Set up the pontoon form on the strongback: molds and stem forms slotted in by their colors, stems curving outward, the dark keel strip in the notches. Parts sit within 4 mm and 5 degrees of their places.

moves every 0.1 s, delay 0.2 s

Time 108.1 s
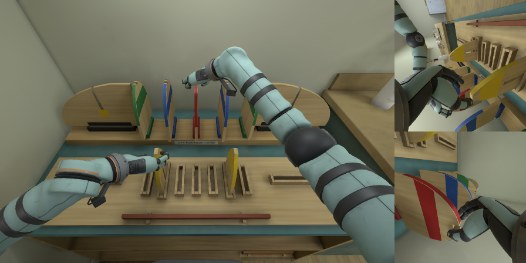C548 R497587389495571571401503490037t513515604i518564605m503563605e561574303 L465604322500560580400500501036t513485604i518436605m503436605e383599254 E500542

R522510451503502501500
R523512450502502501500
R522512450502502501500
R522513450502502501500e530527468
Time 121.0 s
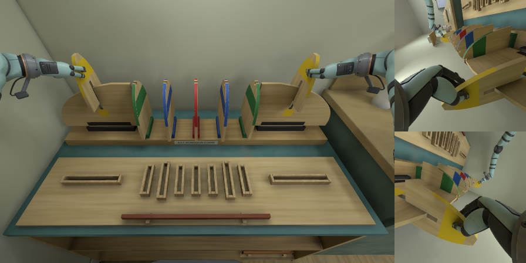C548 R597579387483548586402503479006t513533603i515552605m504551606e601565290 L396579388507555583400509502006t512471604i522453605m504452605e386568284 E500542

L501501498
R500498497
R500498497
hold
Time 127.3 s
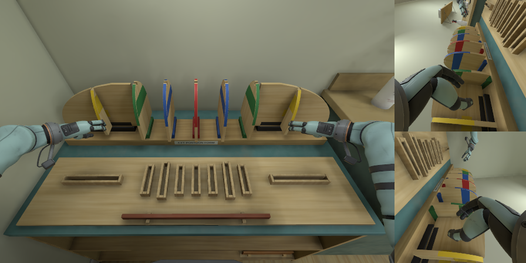C548 R584614351489577563408468523036t512515604i518564605m504563605e604606251 L412614350509582556417538459036t513485604i518436605m504436605e369581247 E500542

R479515470483514515500 L522517467482486484500
R480515470482514515500e495510473 L522517467483486484500
R480515471482514515500 L522518466483487484500
R480515470483514515500 L522518466482487484500
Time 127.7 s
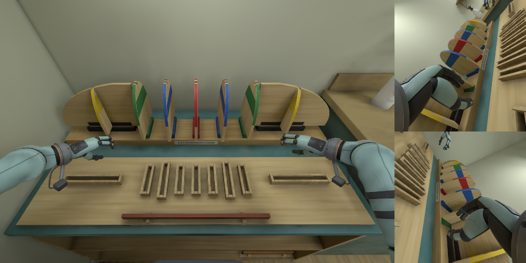C548 R574621338482588545425459552036t512515604i518564605m504563605e603611238 L422622335520591537438541433036t513485604i518436605m504436605e365572242 E500542

R480515470483514514500 L522518466482486484500
R480515470482514514500 L521517466482486484500
R480515470482514515500e486509474 L521518467483486484500
R480516470482515515500 L521518467483486485500
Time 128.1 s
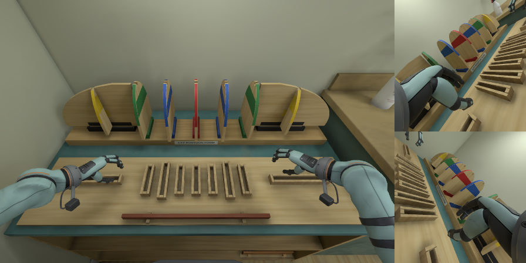C547 R565628324471592526448462577036t512515604i518564605m504563605e600614227 L431631320537591517463532413036t513485604i518436605m504436605e367583232 E500542

R480516470482515515500 L521518466482486485500
R481516469483514515500 L521518467483487485500
R481516469483514514500 L520517469485488486500
R481516470483514514500e477506473 L515513476488491489500
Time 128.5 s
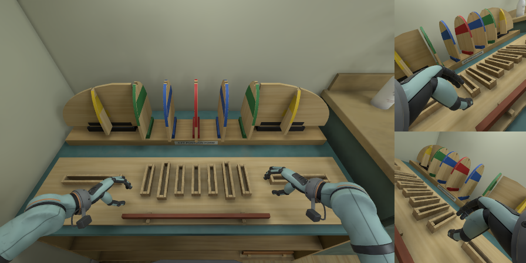C547 R555636311454588511475476594036t512515604i518564605m504563605e592618214 L441639305555584504488513402036t513485604i518436605m504436605e375595219 E500542

R482515472483513514500e475505474 L510508483492494492500
R485512478487510511500e481502479 L505503492496497496500
R489508485491507507500e487499485 L502500498498499499500
R495504492495504504500
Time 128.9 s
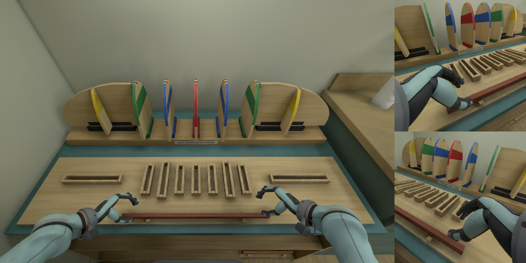C547 R547642299438579502497496600036t512515604i518564605m504563605e582619204 L446643297565576500499500400036t513485604i518436605m504436605e380600212 E500542

R499500497498501501500
L500499500
R501499500
hold
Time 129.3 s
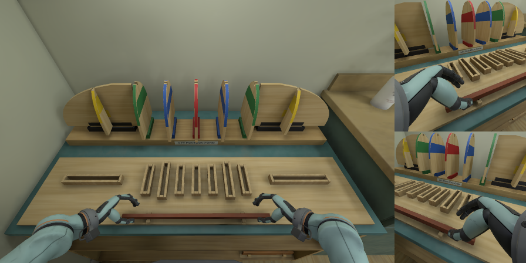C547 R545644297436577500500500600036t512515604i518564605m504563605e581619201 L446644297565576499499500400036t513485604i518436605m504436605e380600212 E500542

hold
R501499501
R501499502 L500499500
L500499501
hold
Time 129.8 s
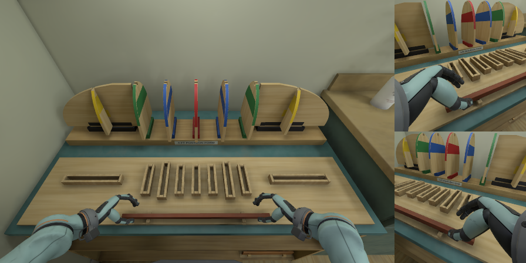C547 R546644298436577500500500600036t512515604i518564605m504563605e581619202 L446644298564576499499500400036t513485604i518436605m504436605e380600212 E500542

hold
R499506499t500501500i500498500m500499500 L503505500t500499500i500502500m500502500
R497513499t500505500i500495500m500495500 L505512500501500500500t500495500i500505500m500505500
R495516499501500501500 L506515500i500505500m500505500
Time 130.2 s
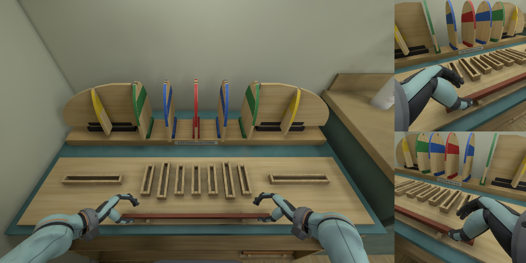C547 R546645298436577500500500600036t512515604i518563605m504563605e580619202 L446645298564576499499500400036t513485604i518437605m504436605e380600212 E500542

R495515499t500504500i500495500m500495500 L506515500i500506500m500505500
R496513499t500504500i500495500m500495500 L505512501t500497500i500506500m500505500
R497509500i500495500m500495500 L504508501t500497500i500506500m500505500
R499504500t500504500i500495500m500495500 L502504500t500497500i500506500m500505500
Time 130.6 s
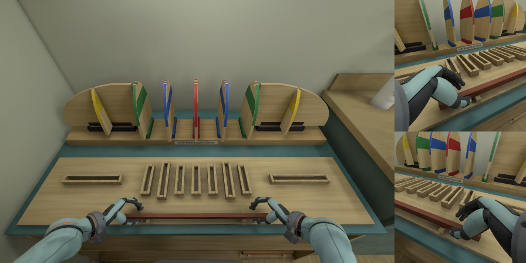C547 R543652297435576501500499600024t513520604i518557605m504557605e577620201 L449652298565576500499501400024t513481604i518444606m504443605e384604213 E500542

Rt500504500i500495500m500495500 Lt500496500i500506500m500505500
Rt500504500i500495500m500495500 Li500506500m500505500
Rt500504500i500495500m500495500 Lt500496501i500506500m500506500
Rt500504500i500495500m500495500 Lt500496500i500506500m500506500
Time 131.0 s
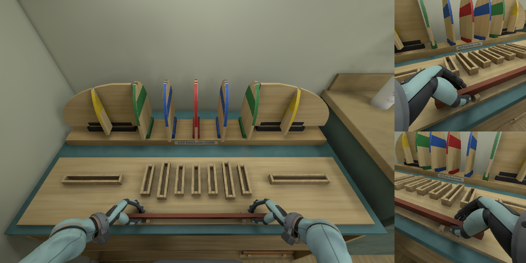C547 R543653297436576501500499600014t513525604i518551605m504551605e577620201 L449653298564576500499501400014t513477604i518451606m504449606e384605213 E500542

Rt500504500i500494500m500495500 Lt500495500i500506500m500506500
Rt500505499i500496499m500499499 Lt499500500i500502499m500506500
Rt502517494i499490495m500496497 Lt501487496i499509496m500503498
Rt503527488i499485492m500493496 L500499500t502475491i498515493m500505496
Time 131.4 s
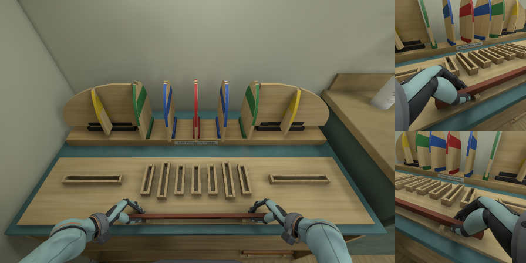C547 R543653297436576501500499600009t513526605i518547606m504547606e577620201 L449653298564576500499501400009t513476605i518455606m504455606e384605213 E500542

Rt503528486i499483491m500491495 Lt504467485i498518490m500507494
Rt503528487i498481491m501490495 L500498500501500500500
Lm501506497
Lt503470486i497519489m501507496
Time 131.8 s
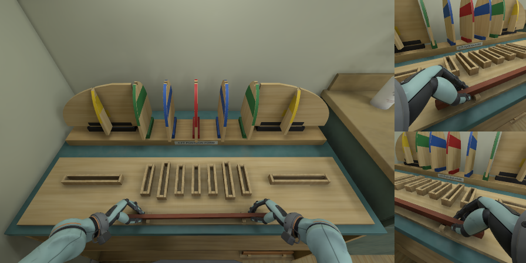C547 R543653297436576501500499600006t513528604i518547605m503547605e577620201 L449653298565576500499501400006t514474605i519456606m503455604e384605213 E500542

Lm501508496
Rt505528487
Ri498484493
hold
Rt503528487
Rt501528487i492484492
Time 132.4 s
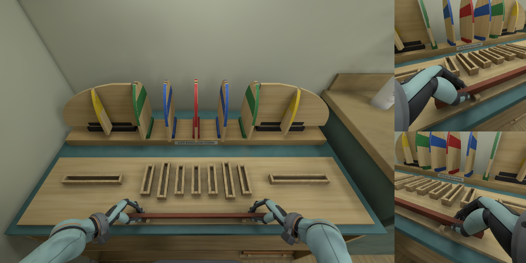C547 R543653297436576501500499600006t515528604i523546605m505547605e577620201 L449653298564576501499501400006t513473604i518455606m503454605e384605213 E500542

R500499499500500500500t500529487i492483492m499491496
hold
R500499500
hold
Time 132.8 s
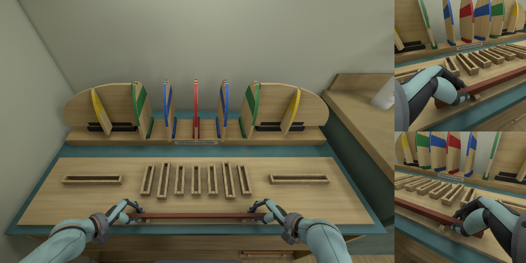C547 R543653297436576501500500600006t513529604i517547606m503547605e577620201 L449653298565576501499501400006t513473604i518455606m503454605e384605213 E500542

L500499500
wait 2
Lt504472487i498521490
Li498516493
hold
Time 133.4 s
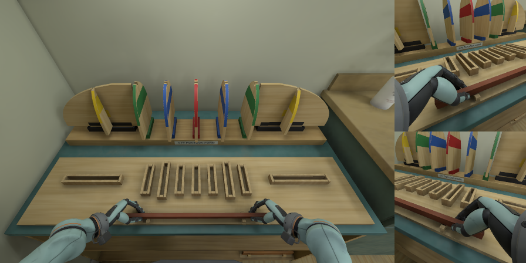C547 R543653297436576501500499600006t512529604i515547605m502547605e577620201 L449653298565576501499501400006t514473604i518455606m503454605e384605213 E500542

Lt502472487
Li496517492
Lt500471487
hold
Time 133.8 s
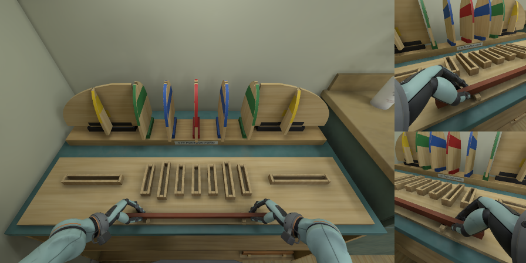C547 R543653297436576501500499600006t512529604i515547606m502547605e577620201 L449653298565576501499501400006t514473604i520454606m503454605e384605213 E500542

hold
hold
R501490502e499502502 L500489502
R501478506 L500478506
R501467512501500500500 L499467512
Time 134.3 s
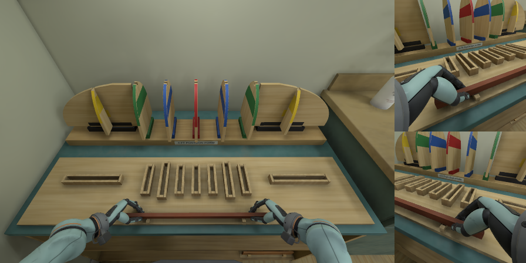C547 R543653297436577500500500600006t512529604i515548606m502548605e577621202 L449652298565576501499501400006t513472604i515454606m503454605e384605213 E500542

R501461518502500500500 L499460517502500500500
R501459525503500500500e511504530 L500458525504499500500e495498521
R501459531505500500500 L500459532505500500500e496500528
R501459535506501500500 L499460535505500500500
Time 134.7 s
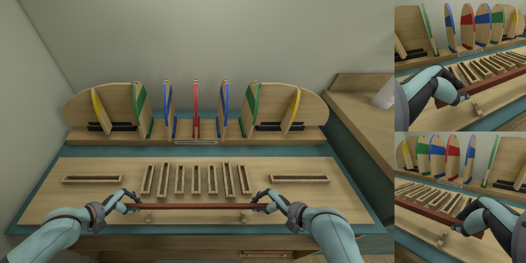C547 R543639304436577502500498600006t513529604i515548606m502548605e581622211 L449638304565576502499503400006t513472604i515454606m503454605e381603219 E500542

R501460537506501500500 L499461536505500500500
R501461536506500500500 L499461537506500500500
R501460536506500500500 L499460537507500500500
R502460536506500500500e505493546 L499460536506499500500
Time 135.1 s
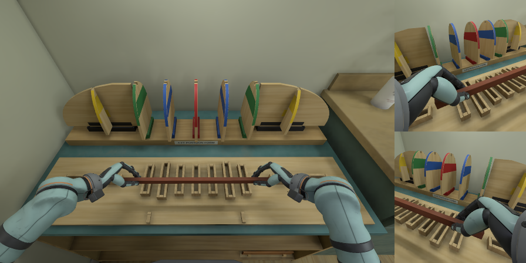C547 R543622319436576508500490599006t513529604i515548606m502548605e586622229 L449621320565576508499511401006t513472604i515454606m503454605e379601235 E500542

R502460536507500500500 L499460535506499500500
R501460536507501500500 L499460536507500500500
R501460535506501500500 L499460536506500500500
R502460535506500500500 L499460536506500500500
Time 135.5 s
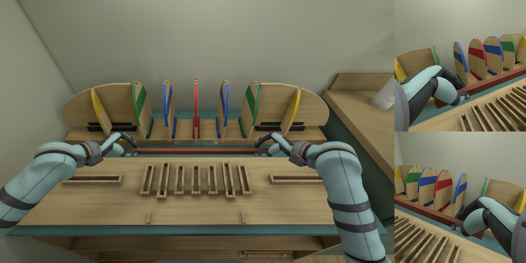C548 R543605335436575514500481598006t513529604i515548606m502548605e588617249 L449605336565575514500519402006t513472604i515454606m503454605e379597251 E500542

R502461536507500500500e496482541 L499462536507500500500
R502464538507501500500e492482540 L499464538507499500500
R501468540506501500500e491480538 L498467540506499500500
R502474544506501500500e489480535 L498475543506499500500
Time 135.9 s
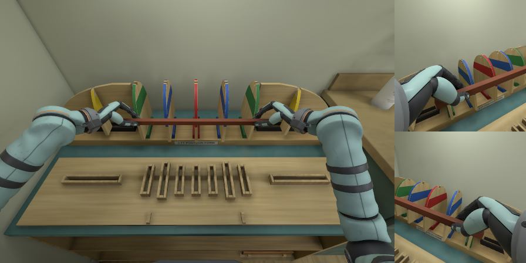C548 R543589351436574521500473596006t513529604i515548606m502548605e588609267 L450589352565573521499528404006t513472604i515454606m503454605e382590266 E500542

R502481546506501500500e486480532 L499482546506499500500
R502490547506501500500e484481529 L499490548505500500500
R502496547506501500500e483481527 L498496547505500500500
R502501545505501500500e483481525 L498502544505499500500
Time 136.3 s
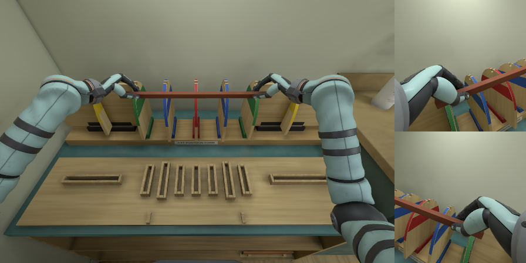C548 R543580371436572526500465594006t513529604i515548606m502548605e583600281 L450579372565571526499535406006t513472604i515454606m503454605e390585280 E500542

R502504541504501500500 L498505541505498501500
R502504531503501500500 L499504532
R502502521503501500500 L499503521502499500500
R502500509 L499501509
